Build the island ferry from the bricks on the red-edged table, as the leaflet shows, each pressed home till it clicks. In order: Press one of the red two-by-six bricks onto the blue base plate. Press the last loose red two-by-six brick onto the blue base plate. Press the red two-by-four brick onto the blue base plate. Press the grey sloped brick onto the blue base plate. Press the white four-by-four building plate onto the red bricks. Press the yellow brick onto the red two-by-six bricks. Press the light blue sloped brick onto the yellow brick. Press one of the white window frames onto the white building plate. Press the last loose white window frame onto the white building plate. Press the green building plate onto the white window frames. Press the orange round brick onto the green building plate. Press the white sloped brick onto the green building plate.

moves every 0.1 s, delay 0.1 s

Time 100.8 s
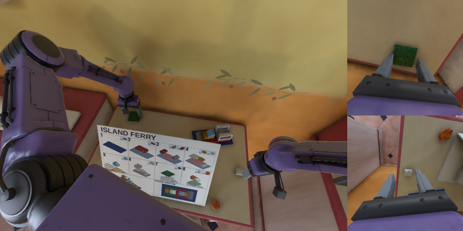C556 R573660289500600500401500487055e602537249 L443679372500600500400500509062e417558327

L503508500
L503510500
L501510500
L500507500
L500506499
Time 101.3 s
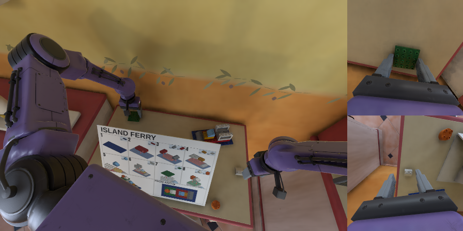C556 R573660289500600500401500487055e602537249 L444682372500600500400500509062e419560328

hold
hold
hold
L500500500500500500483
hold
hold
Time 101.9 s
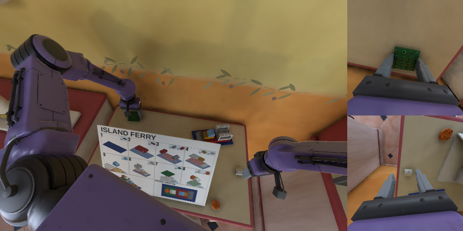C556 R573660289500600500401500487055e602537249 L444683372500600500400500509056e420561328

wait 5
L499501500
hold
hold
L502490499
L507479498
L523468495500499500500e504475496
L538464490499498500500e513472497
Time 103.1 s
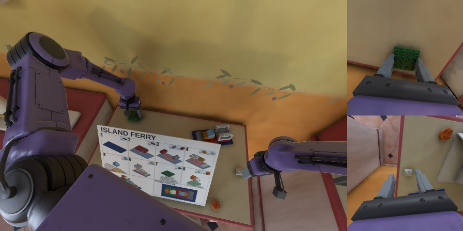C556 R573660288500600500401500487055e602537248 L445680372500600500400500509057e419558327

L552466486499497500500e525472500
L559472483500496500500e534476502
L563479483500496500500e539479502
L564484482500496500500e543485502
L565487482500496500500e545489501
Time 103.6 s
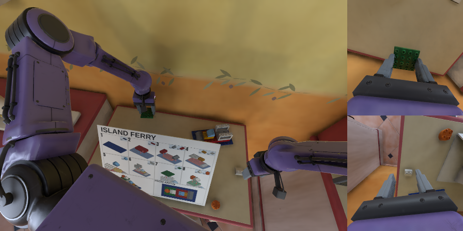C556 R573660289500600500401500487055e602537249 L467666366500600500400500504057e431546327

L565489482500496500500
L566490482500496500500
L566492482500496499500
L566493482500496499500
L566495482500496499500e543506494
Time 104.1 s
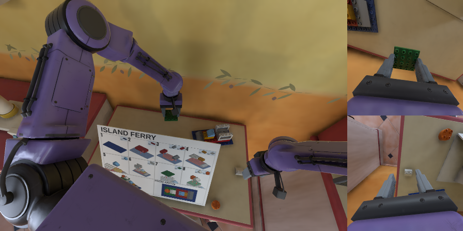C556 R573660289500600500401500487055e602537249 L497661358499600500400499497057e453542327

L566495482500496499500
L565497482500496500500
L566497482500496500500
L566499482500496499500e542518487
L565500482500497499500e540522486
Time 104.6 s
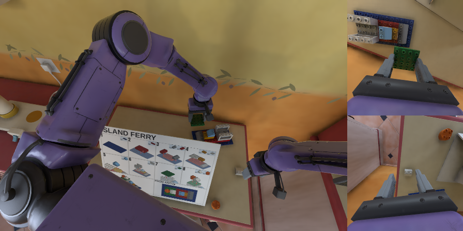C556 R573660289500600500401500487055e602537249 L528659350499600500400499491057e474546323

L562501483500497499500e538526485
L555503485e535527484
L545505488e528526486
L528509493e518522491
L513511497
